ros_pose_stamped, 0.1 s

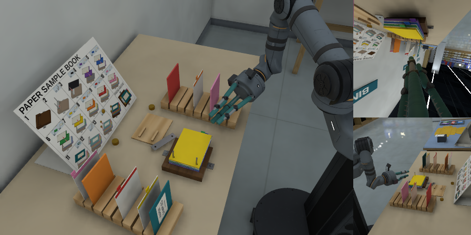R 477 28 143, 61 75 -25, -59 23 -77, 23. Base. Camera 514 709 832, 9 -69 -72, -99 -13 0
pose: {position: {x: 0.4773, y: 0.0283, z: 0.1427}, orientation: {x: -0.622, y: 0.486, z: -0.011, w: 0.613}}
gripper: {position: 0.0229}
base: {forward: 0.0000, left: 0.0000, turn_left: 0.000}

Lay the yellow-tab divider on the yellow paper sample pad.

pose: {position: {x: 0.4979, y: 0.0643, z: 0.1617}, orientation: {x: -0.699, y: 0.409, z: -0.029, w: 0.586}}
base: {forward: -0.0001, left: 0.0000, turn_left: 0.000}
